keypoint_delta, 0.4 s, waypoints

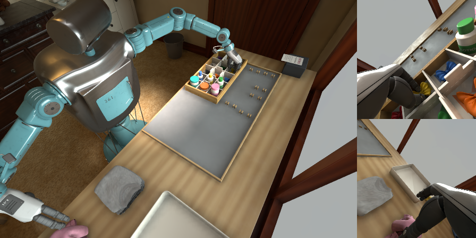R -419 551 79, 0 100 0, 90 0 -44, 96, tips 15 -12 123, 21 106 124, 4 106 125. L 294 725 883, 0 100 0, -81 0 59, 2, tips 16 -33 124, 16 -56 126, 6 -44 66. Base. Camera 763, -5 81 59, 100 7 0

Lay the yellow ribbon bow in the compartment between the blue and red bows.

Rt500500500 L500480500483500512516500488t499514500i499480499m500502504 B500500500
